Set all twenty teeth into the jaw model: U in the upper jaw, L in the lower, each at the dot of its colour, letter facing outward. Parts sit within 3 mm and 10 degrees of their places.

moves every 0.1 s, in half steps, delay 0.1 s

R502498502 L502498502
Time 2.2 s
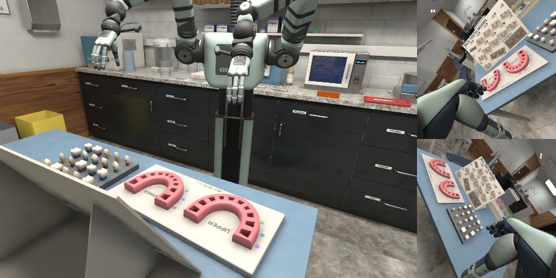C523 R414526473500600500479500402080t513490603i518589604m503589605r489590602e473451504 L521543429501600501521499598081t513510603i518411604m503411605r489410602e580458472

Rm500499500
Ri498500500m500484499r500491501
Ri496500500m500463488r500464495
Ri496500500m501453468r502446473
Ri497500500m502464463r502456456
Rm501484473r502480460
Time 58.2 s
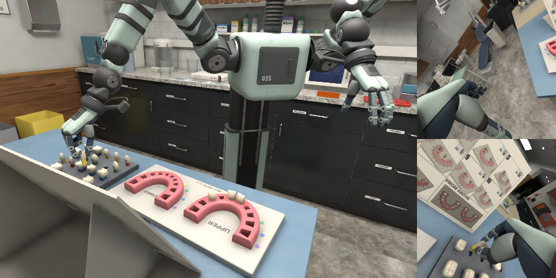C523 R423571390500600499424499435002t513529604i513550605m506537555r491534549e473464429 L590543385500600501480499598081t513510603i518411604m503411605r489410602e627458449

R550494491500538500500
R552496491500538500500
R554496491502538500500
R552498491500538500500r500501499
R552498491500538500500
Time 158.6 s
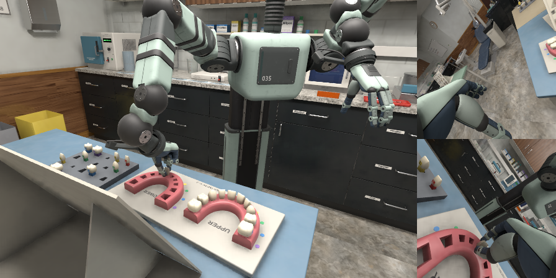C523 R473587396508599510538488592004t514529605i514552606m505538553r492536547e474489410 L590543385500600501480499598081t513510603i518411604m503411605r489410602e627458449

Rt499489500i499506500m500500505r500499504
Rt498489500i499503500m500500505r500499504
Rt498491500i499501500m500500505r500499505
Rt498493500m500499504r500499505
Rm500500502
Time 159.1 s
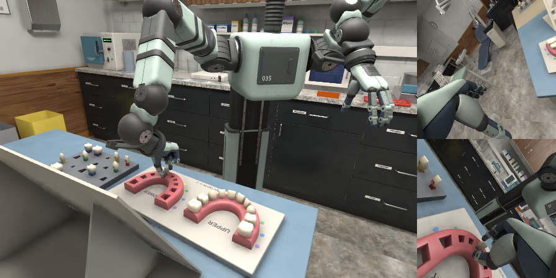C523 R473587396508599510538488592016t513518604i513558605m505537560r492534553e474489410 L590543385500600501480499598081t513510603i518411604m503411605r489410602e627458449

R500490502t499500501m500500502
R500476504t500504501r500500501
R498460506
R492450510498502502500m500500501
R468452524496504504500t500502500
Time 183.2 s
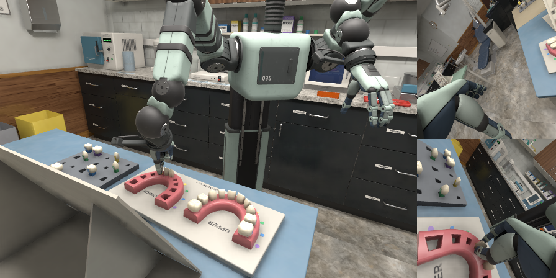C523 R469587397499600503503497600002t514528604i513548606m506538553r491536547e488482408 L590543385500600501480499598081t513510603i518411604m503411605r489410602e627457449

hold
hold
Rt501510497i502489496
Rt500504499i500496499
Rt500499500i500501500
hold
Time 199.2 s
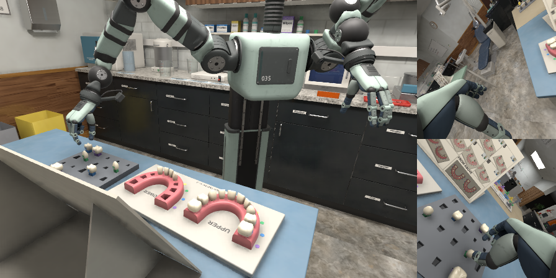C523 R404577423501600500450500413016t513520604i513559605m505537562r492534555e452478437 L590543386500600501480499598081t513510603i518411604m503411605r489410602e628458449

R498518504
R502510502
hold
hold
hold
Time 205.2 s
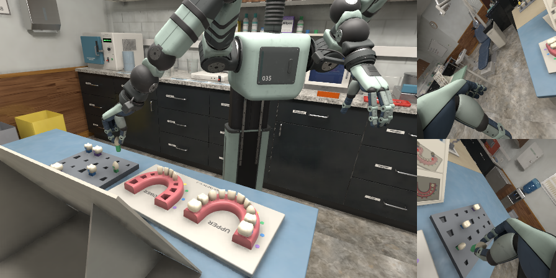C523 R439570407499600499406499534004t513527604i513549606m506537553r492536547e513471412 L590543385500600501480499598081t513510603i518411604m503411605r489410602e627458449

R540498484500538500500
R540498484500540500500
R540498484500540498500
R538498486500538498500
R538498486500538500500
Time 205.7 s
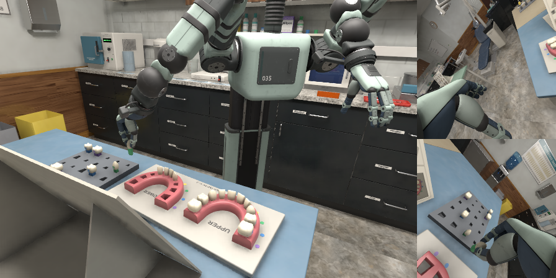C523 R448570403499600499422500563004t513527604i513549606m506537553r492536547e515472412 L590543385500600501480499598081t513510603i518411604m503411605r489410602e627458449

R540498484500540500500
R542502484500540500500
R542506484500538500500
R538514486500536500500
R532526488498532500500
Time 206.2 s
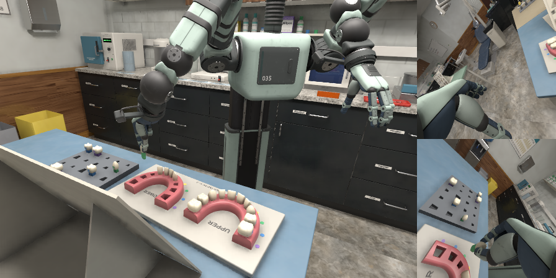C523 R460571397498600500453500588004t513527604i513549606m506537553r492536547e510472411 L590543385500600501480499598081t513510603i518411604m503411605r489410602e627457449

R522534494498524500500
R510532498500512500500
R504524502
R502514502
R500508504
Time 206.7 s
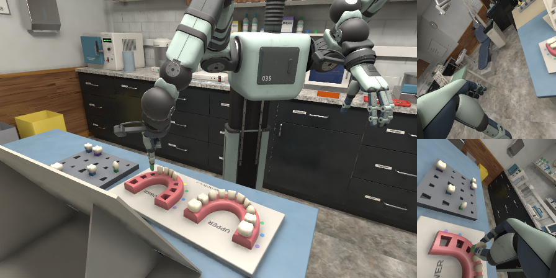C523 R463578396498600500466500594004t513527604i513549606m506537553r492536547e506476408 L590543385500600501480499598081t513510603i518411604m503411605r489410602e627457449

hold
hold
R502498502
hold
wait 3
R500500502504500500500
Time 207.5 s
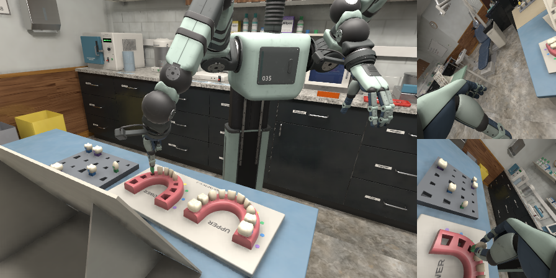C523 R463579396498600500466500594004t513527604i513549606m506537553r492536547e505476408 L590543385500600501480499598081t513510603i518411604m503411605r489410602e627457449

R500504502508500500500
R500510502
R502514502
R502516504
R502518504
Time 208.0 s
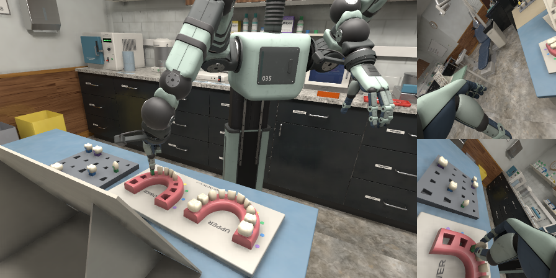C523 R463582396499600503466496594004t513527604i513549606m506537553r492536547e505479406 L590543385500600501480499598081t513510603i518411604m503411605r489410602e627457449

R500518504
R500516502
R502510502
R502504502
hold
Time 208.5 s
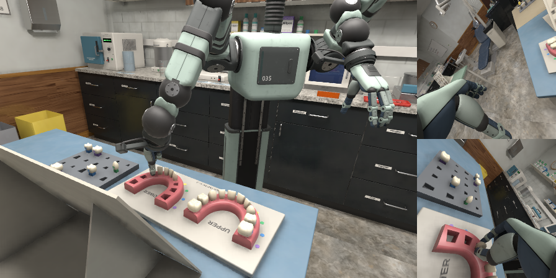C523 R463586396499600503466496594004t513527604i513549606m506537553r492536547e504483405 L590543385500600501480499598081t513510603i518411604m503411605r489410602e627457449

hold
Rt502511497i502489496
Rt501504499i501496499
Rt500499500i500501500
hold
Rt500499500i500501500
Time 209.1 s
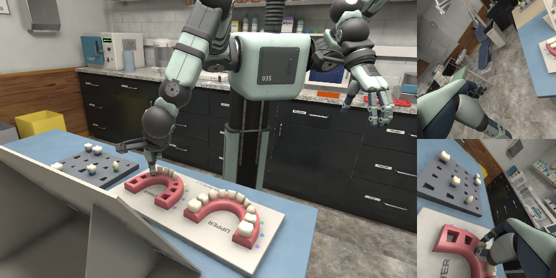C523 R463586396499600503466496594005t513526605i513550606m506537553r492536547e504483404 L590543385500600501480499598081t513510603i518411604m503411605r489410602e627457449

Rt500499500
Rt500497500i500503500
Rt500493500i499508499m500500502r500499502
Rm500500504r500499504
Rt500497500m500498505r500499504
Ri500502500m500499506r500499505
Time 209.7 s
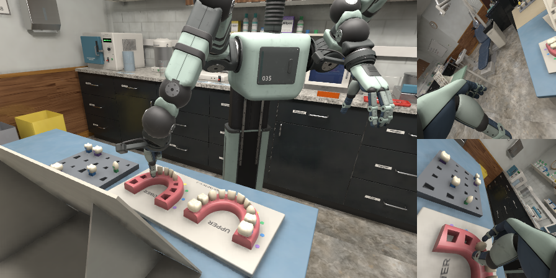C523 R463586396499600503466496594016t513519605i513558605m506537556r492535550e504483404 L590543385500600501480499598081t513510603i518411604m503411605r489410602e627457449

Rm500500505r500499504
Rr500499504
R502488502
R500476502m499500501e510488506
R496458504500508500500e504478512
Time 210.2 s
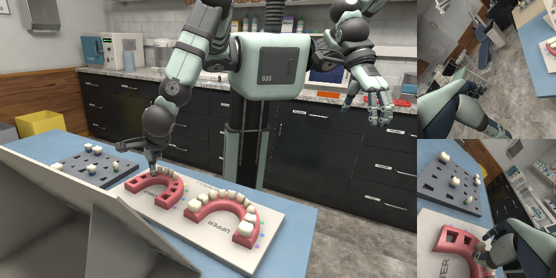C523 R463585396499600503466496594016t513519605i513559605m506537561r492533555e504482405 L590543385500600501480499598081t513510603i518411604m503411605r489410602e627457449

R490448508500516500500
R476456512498526500500
R460470516498534500500
R448480521498538500500
R444488523498538500500
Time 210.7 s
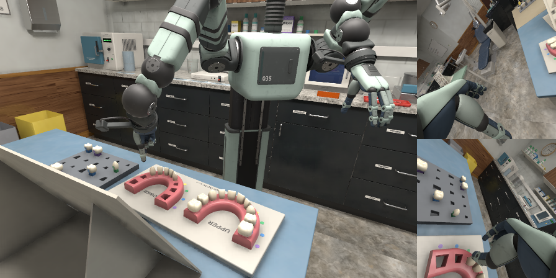C523 R455574399500600502490498599016t513519605i513559605m505536562r492533555e495475410 L590543385500600501480499598081t513510603i518411604m503411605r489410602e627458449

R444494523498538502500
R444496525498538502500
R448498523498538500500
R450502523498538500500
R456506518498538502500
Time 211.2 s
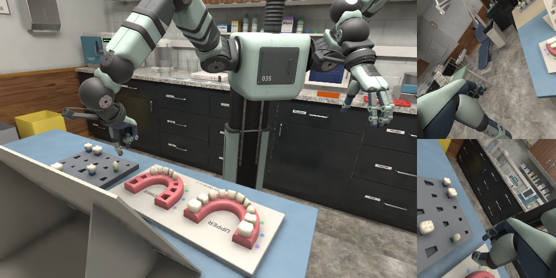C523 R440574405500600501526499597016t513519605i513559605m505536562r492533555e477478415 L590543385500600501480499598081t513510603i518411604m503411605r489410602e627458449

R464510516498536502500
R476516512498530500500
R486522508498522500500
R494520506498512502500
R500514504
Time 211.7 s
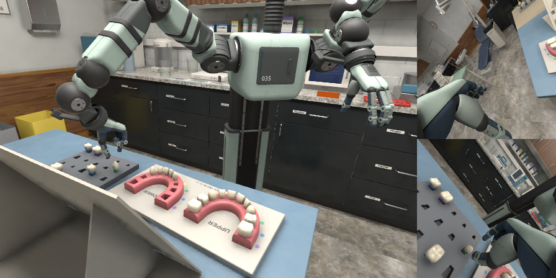C523 R434579407499600500548501588016t513519605i513559605m505536562r492533555e466482419 L590543385500600501480499598081t513510603i518411604m503411605r489410602e628458449

R502506502500500500500
hold
hold
hold
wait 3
R502512502
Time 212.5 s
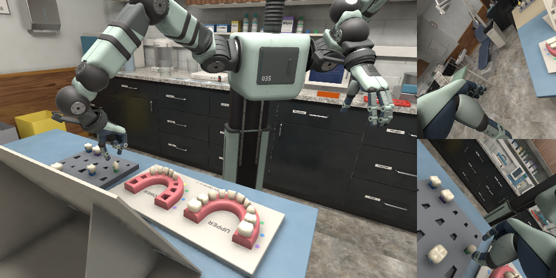C523 R434580407499600500548501587016t513519605i513559605m505536562r492533555e465484419 L590543385500600501480499598081t513510603i518411604m503411605r489410602e628458449

R502526502502500500500
R502532502
R502530502
R502524504
R502514504
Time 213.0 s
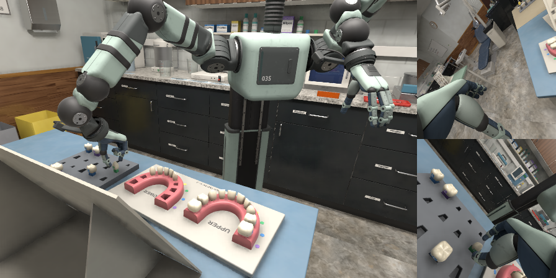C523 R434587407499600501548500588016t513519605i513559605m505536562r492533555e464489417 L590543385500600501480499598081t513510603i518411604m503411605r489410602e628458449

R502506502
hold
hold
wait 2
Rt500504500i500497500
Rt500505500i500496500
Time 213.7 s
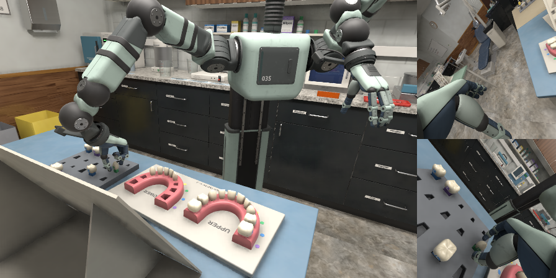C523 R434589407499600501548500588016t513519605i513559605m505536562r492533555e463490417 L590543385500600501480499598081t513510603i518411604m503411605r489410602e628458449

Rt500505500i500496500
Rt500505500i500495500
Rt500504500i500495500
Rt499504500i500495500
Rt499505500i500495500
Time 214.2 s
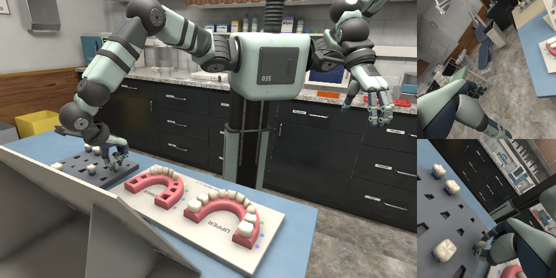C523 R434589407499600501548500588006t513526605i513553605m505536562r492533555e463490417 L590543385500600501480499598081t513510603i518411604m503411605r489410602e628458449

Rt500502499i500498499
Rt501507497i501493497m500500499r500501499
Rt502512495i502488495m500500497r500500497
R502490502t502514495i502487495
R502474502i502488496r500500498
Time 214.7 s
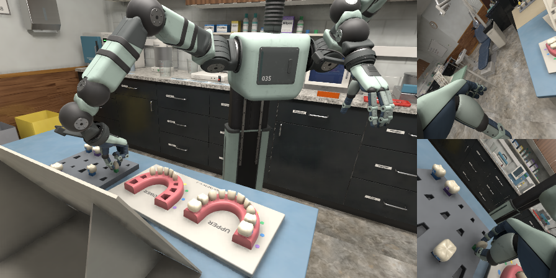C523 R434589407499600501548500588003t513527604i513551605m505537561r492534554e463490417 L590543385500600501480499598081t513510603i518411604m503411605r489410602e628458449

R502458502500492500500m500500497r500500498
R506450500500478500500r500500498
R510450498500468500500r500500498
R514458496500464500500m500500497r500500498
R518466494500462500500
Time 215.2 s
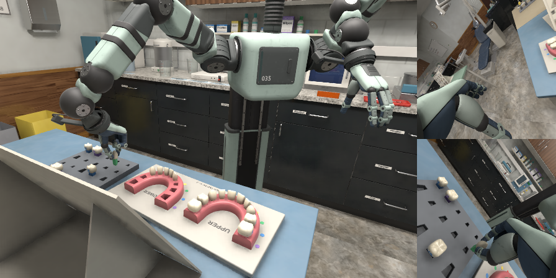C523 R435579406499600500536500593003t513528604i513551605m505537557r492534551e470483416 L590543385500600501480499598081t513510603i518411604m503411605r489410602e628458449

R524470494500460500500r500500498
R528474492500460500500m500500498r500501498
R530480490500462500500
R532484488500462500500
R534488486500462500500m500501499r500501499
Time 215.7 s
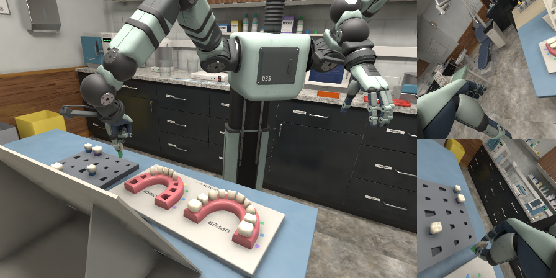C523 R441572404499600500501500600003t513528604i513551605m505537554r492535548e485476412 L590543385500600501480499598081t513510603i518411604m503411605r489410602e627458449

R536492486500462500500
R536494488500462500500
R536494488500462500500
R536496486498462500500
R536498486498460500500
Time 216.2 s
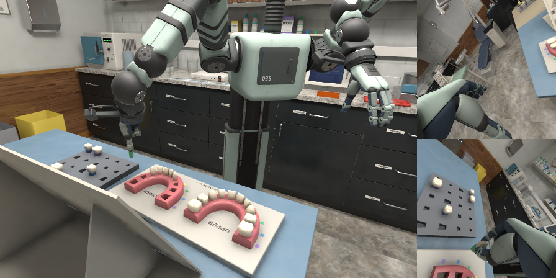C523 R450570399499600500466500594003t513528604i513551605m505538553r492535547e501473411 L590543385500600501480499598081t513510603i518411604m503411605r489410602e627458449

R536498486500460500500
R536498486500462500500
R536496488500462500500
R536496488500462500500
R534498486498462500500
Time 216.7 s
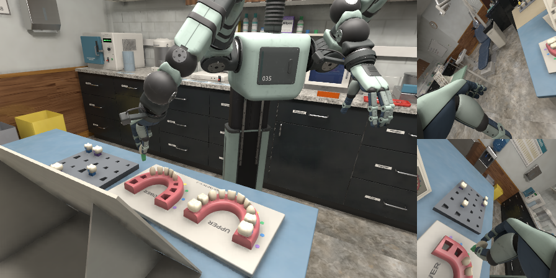C523 R459570395499600499434500575003t513528604i513551605m505538553r492535547e516471412 L590543385500600501480499598081t513510603i518411604m503411605r489410602e627458449

R534498486498462500500
R536498486500462500500e552504513
R536498488500462500500e550504513
R534498488500462500500e532496516
R534500486500460500500e512486516
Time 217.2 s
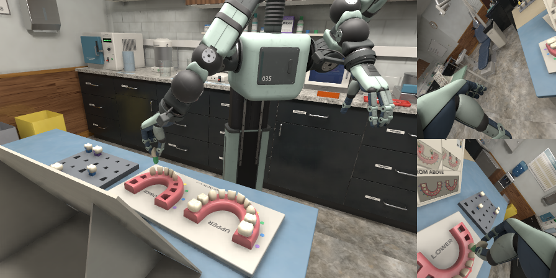C523 R469569390499600499410500544003t513528604i513551605m505538553r492535547e530471417 L590543385500600501480499598081t513510603i518411604m503411605r489410602e627457449

R532502486498460500500e500482514
R532504488498462500500e494484512
R534506488500462500500e488486508
R532514488500464500500e492496500
R526526490500468500500
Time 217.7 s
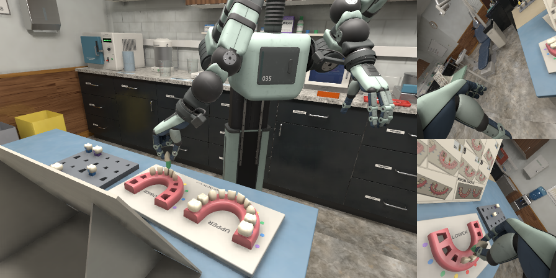C523 R478571386500600498400500509003t513528604i513551605m505538553r492535547e529467420 L590543385500600501480499598081t513510603i518411604m503411605r489410602e627457449

R518532494500476500500
R508530498
R502524502
R500516504
R500508504
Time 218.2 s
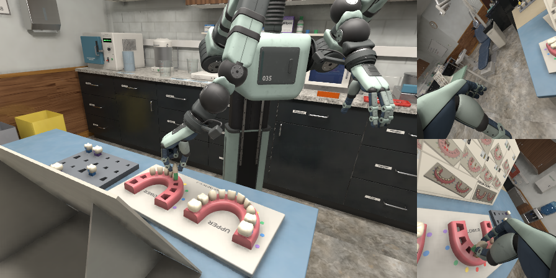C523 R481578384500600499400500495003t513528604i513551605m505538553r492535547e530471416 L590543385500600501480499598081t513510603i518411604m503411605r489410602e627458449

R500502502
hold
hold
hold
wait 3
R500502502502498506500
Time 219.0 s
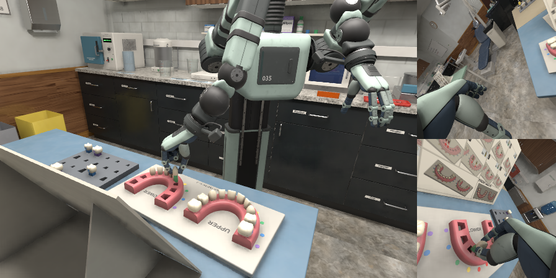C523 R481579384500600498400500496003t513528604i513551605m505538553r492535547e530472416 L590543385500600501480499598081t513510603i518411604m503411605r489410602e627457449

R502504502502498512500e512518492
R502510500502498510500
R500514500e492514486
R500518502e490516484
R500520504e494518486
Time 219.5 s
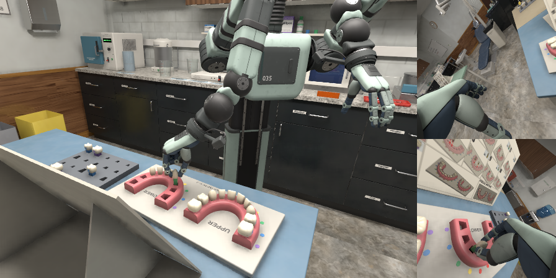C523 R481583384494600500400494494003t513528604i513551605m505538553r492535547e530475413 L590543385500600501480499598081t513510603i518411604m503411605r489410602e627457449

R500520504
R500518502
R500510502
R500506502
hold
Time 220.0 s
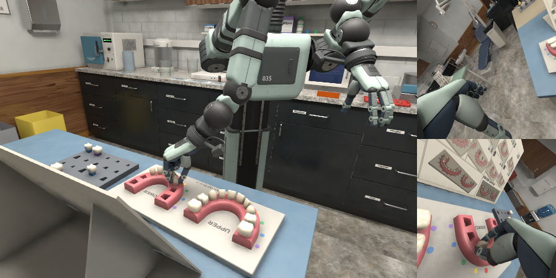C523 R481586384494600500400494494003t513528604i513551605m505538553r492535547e530478411 L590543385500600501480499598081t513510603i518411604m503411605r489410602e627458449

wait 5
R498500502
hold
hold
Rt501506498i501494498
Rt500501500i500500501
Rt500499500i500501500
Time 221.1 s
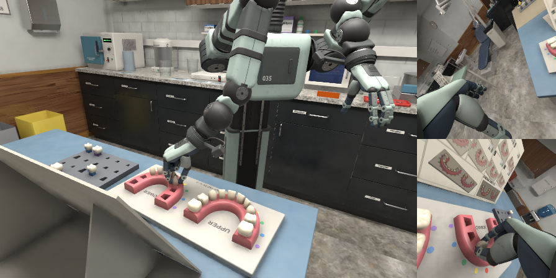C523 R481587384494600500400494494004t513527604i513551605m505538553r492535547e530479411 L590543385500600501480499598081t513510603i518411604m503411605r489410602e627458449

hold
Rt500499499i500501499
Rt500499500i500501500
Rt500495500i500505500
Rt500491500i500508500m500500502r500499504
Rt500490500m500499506r500498505
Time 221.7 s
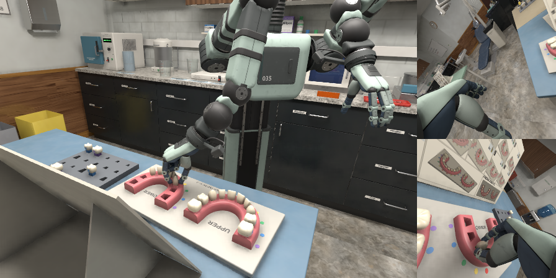C523 R481587384494600500400494494008t513525604i513554605m505538553r492535547e530479411 L590543385500600501480499598081t513510603i518411604m503411605r489410602e627458449

Rt499491500i499505500m500500506r500498505
Rt500497501m500500505r500500505
Rt500501501m500500504
R500494502m500499503
R500484502t500502500r500500501
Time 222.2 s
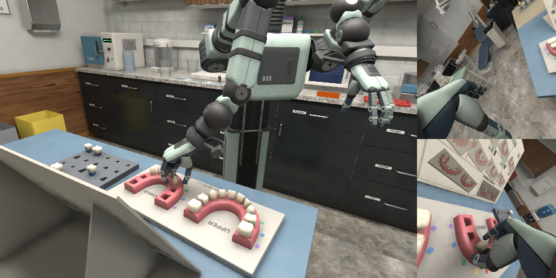C523 R481587384494600500400494494021t513515604i512561605m505537560r492534554e530479411 L590543385500600501480499598081t513510603i518411604m503411605r489410602e627458449

R498468504500498500500m500500501
R492452504500494500500m500500501
R474448508500486500500
R446458517500476498500
R426474525500468498500
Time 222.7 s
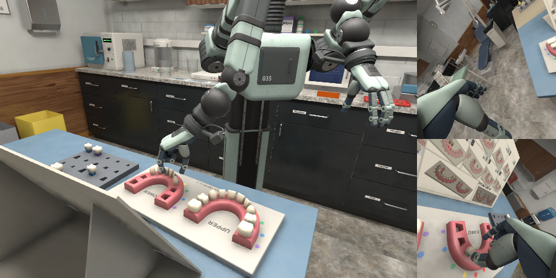C523 R478578385494600500401494489019t513517605i512562605m505536562r492534555e529472415 L590543385500600501480499598081t513510603i518411604m503411605r489410602e627457449

R416486525500464498500
R414492525500462498500
R414496527500462498500
R416498527500464498500
R416496527500464498500
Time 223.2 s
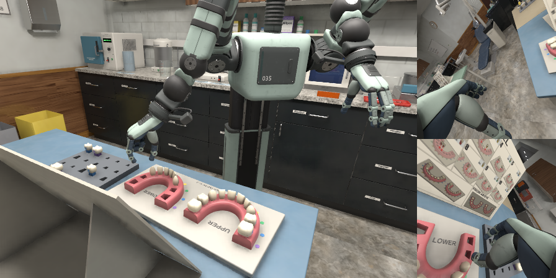C523 R457574391496600499409496458019t513517605i512562605m505536562r492534555e508465417 L590543385500600501480499598081t513510603i518411604m503411605r489410602e627458449

R416496525500462498500
R416496527502462500500
R416498527502462500500
R418498525500462498500e408516547
R424502525500464498500e430528525
